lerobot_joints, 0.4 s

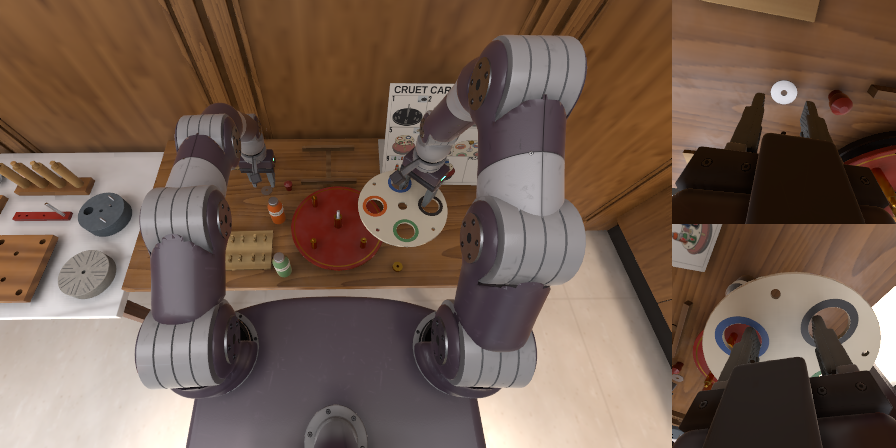R joints 2 32 17 102 -2 28 44, 452 -203 175, 1 -1 -100, -70 -71 1, 62. L joints 4 66 20 51 0 43 -4, 576 222 49, -1 0 -100, -1 -100 0, 44. Torso joints 786. Base. Head 0 62. Camera 8 0 843, 47 0 -88, 0 -100 0
{"right_j1.pos": 1.7, "right_j2.pos": 32.4, "right_j3.pos": 17.0, "right_j4.pos": 102.0, "right_j5.pos": -1.5, "right_j6.pos": 28.2, "right_j7.pos": 44.2, "right_grip.pos": 66, "left_j1.pos": 3.7, "left_j2.pos": 66.3, "left_j3.pos": 20.2, "left_j4.pos": 50.6, "left_j5.pos": -0.2, "left_j6.pos": 43.3, "left_j7.pos": -3.9, "left_grip.pos": 47, "t1.pos": 786.0, "forward.pos": 0.0, "left.pos": 0.0, "turn_left.pos": 0.0, "pan.pos": -0.1, "tilt.pos": 62.0}

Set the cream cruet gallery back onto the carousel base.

{"right_j1.pos": -11.0, "right_j2.pos": 30.7, "right_j3.pos": 14.6, "right_j4.pos": 99.9, "right_j5.pos": 0.3, "right_j6.pos": 34.4, "right_j7.pos": 55.2, "right_grip.pos": 57, "left_j1.pos": 3.7, "left_j2.pos": 66.2, "left_j3.pos": 20.2, "left_j4.pos": 50.6, "left_j5.pos": -0.2, "left_j6.pos": 43.3, "left_j7.pos": -3.9, "left_grip.pos": 47, "t1.pos": 786.0, "forward.pos": -0.1, "left.pos": -0.1, "turn_left.pos": 0.0, "pan.pos": -0.1, "tilt.pos": 62.0}
